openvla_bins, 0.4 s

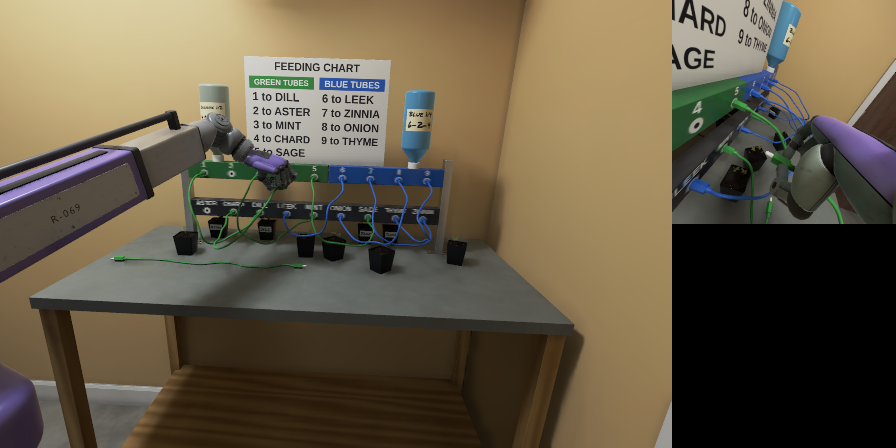R -145 -93 970, 22 82 53, 97 -14 -20, 0, tips 18 36 105, 19 58 103, 7 32 74, -8 28 69, -16 29 61. Base. Camera 402, 3 -96 -28

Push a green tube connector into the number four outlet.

120 108 163 125 93 110 0 128 128 128 128 128 128 128 128 128 128 128 128 128 128 128 128 128 128
